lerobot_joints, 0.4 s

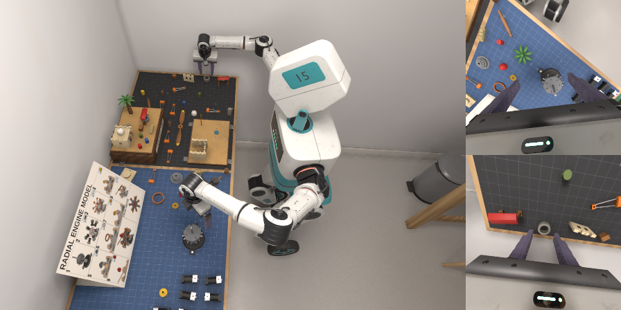R joints 101 80 -105 71 -98 86 -91, 406 -665 60, -3 -20 -98, 99 -14 0, 54. L joints 133 38 -132 95 -58 76 -104, 481 240 167, 0 0 -100, -59 81 0, 128. Torso joints 300. Base. Camera 426 681 1314, -8 -52 -85, -100 9 4
{"right_j1.pos": 100.6, "right_j2.pos": 80.2, "right_j3.pos": -105.1, "right_j4.pos": 70.9, "right_j5.pos": -98.5, "right_j6.pos": 85.9, "right_j7.pos": -91.0, "right_grip.pos": 43, "left_j1.pos": 132.6, "left_j2.pos": 37.7, "left_j3.pos": -132.5, "left_j4.pos": 94.7, "left_j5.pos": -57.7, "left_j6.pos": 76.3, "left_j7.pos": -103.7, "left_grip.pos": 100, "t1.pos": 299.9, "forward.pos": 0.0, "left.pos": 0.0, "turn_left.pos": 0.0}

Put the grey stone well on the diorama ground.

{"right_j1.pos": 98.9, "right_j2.pos": 79.9, "right_j3.pos": -105.6, "right_j4.pos": 70.9, "right_j5.pos": -98.1, "right_j6.pos": 83.8, "right_j7.pos": -90.3, "right_grip.pos": 43, "left_j1.pos": 132.6, "left_j2.pos": 37.7, "left_j3.pos": -132.5, "left_j4.pos": 94.7, "left_j5.pos": -57.7, "left_j6.pos": 76.3, "left_j7.pos": -103.6, "left_grip.pos": 100, "t1.pos": 299.8, "forward.pos": -0.1, "left.pos": 0.0, "turn_left.pos": 0.0}
